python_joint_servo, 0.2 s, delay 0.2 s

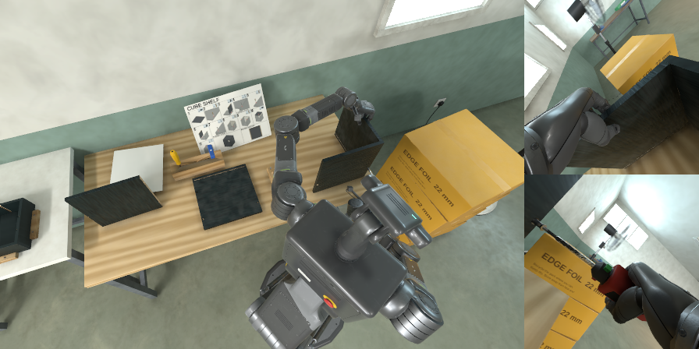R joints 44 -9 -93 49 -35 -90 112, 551 22 818, 68 -32 -67, 63 -23 75, 0, tips 15 38 119, 20 51 122, 5 44 119, -12 48 120, -28 63 109. L joints 77 47 -71 62 93 -51 -24, 650 326 1025, 13 -5 -99, -85 51 -14, 8, tips 14 -33 123, 20 -57 126, 6 -55 126, -13 -54 122, -30 -53 110. Torso joints 357. Base. Camera -295 1 2033, 34 38 -86, 73 -69 -2
right.servo_j([0.773, -0.153, -1.625, 0.861, -0.612, -1.562, 1.951])
right.gripper.move(0.000)
right.move_thumb(0.015, 0.038, 0.119)
right.move_index(0.020, 0.051, 0.122)
right.move_middle(0.005, 0.044, 0.119)
right.move_ring(-0.012, 0.048, 0.120)
right.move_little(-0.028, 0.063, 0.109)
left.servo_j([1.347, 0.822, -1.244, 1.081, 1.626, -0.885, -0.414])
left.gripper.move(0.008)
left.move_thumb(0.014, -0.033, 0.123)
left.move_index(0.020, -0.057, 0.126)
left.move_middle(0.006, -0.055, 0.126)
left.move_ring(-0.013, -0.054, 0.122)
left.move_little(-0.030, -0.053, 0.110)
torso.move(0.357)
base.move(0.000, 0.000, 0.000)

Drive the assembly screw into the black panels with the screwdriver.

right.servo_j([0.780, -0.188, -1.600, 0.831, -0.590, -1.556, 1.935])
right.move_thumb(0.020, 0.067, 0.104)
right.move_index(0.019, 0.033, 0.114)
right.move_middle(0.005, 0.043, 0.119)
right.move_ring(-0.012, 0.046, 0.120)
right.move_little(-0.027, 0.061, 0.108)
left.servo_j([1.322, 0.822, -1.248, 1.104, 1.627, -0.860, -0.403])
left.gripper.move(0.000)
left.move_thumb(0.022, -0.077, 0.098)
left.move_index(0.019, -0.030, 0.112)
left.move_middle(0.005, -0.040, 0.118)
left.move_ring(-0.012, -0.048, 0.119)
left.move_little(-0.027, -0.050, 0.108)
